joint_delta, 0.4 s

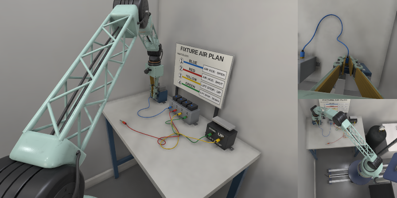R joints 47 59 65 0 56 43, 704 -729 906, 0 1 -100, 100 0 0, 12. Torso joints 155. Camera -235 -86 1485, 74 -47 -48, -54 -84 0

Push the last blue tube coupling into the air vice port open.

R498494510494489511514
